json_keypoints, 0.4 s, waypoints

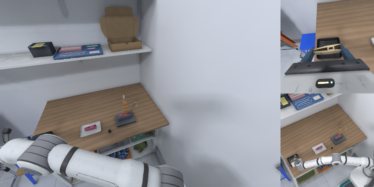R 609 616 122, 75 -2 -66, -3 -100 0, 85. Base. Camera 4 117 768, 73 -30 -61, -38 -92 0
{"arm": {"points": [519.0, 618.9, 201.3, 610.8, 668.6, 122.2, 607.8, 563.7, 122.4]}, "base": [0.0, 0.0, 0.000]}

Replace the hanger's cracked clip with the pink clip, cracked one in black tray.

{"arm": {"points": [556.4, 613.8, 151.8, 648.1, 658.5, 72.7, 645.3, 563.4, 72.9]}}
